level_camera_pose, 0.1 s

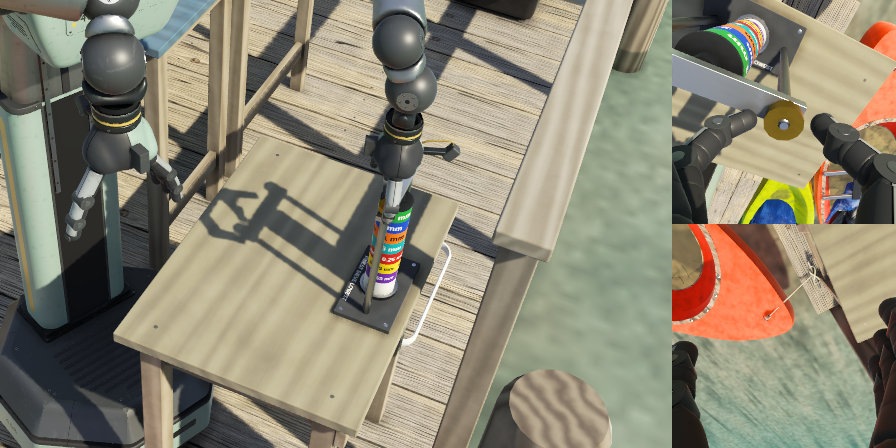R -186 902 928, 0 100 0, 72 0 69, 126, tips 0 -75 145, 23 74 147, 0 74 147, -23 74 147. L 205 1050 1137, 1 100 0, -4 0 -100, 39, tips 0 29 144, 23 -93 137, 0 -28 146, -23 -93 136. Base. Camera 1334, 8 70 71, 99 -11 0
R454725482500600500572500569126t500500500i500500500m500500500r500500500 L551762534501600500496500400039t500500500i500500500m500500500r500500500 B500500500

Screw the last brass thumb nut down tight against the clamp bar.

L551762534501600500542500409040t500501500i500492494m500499500r500492494
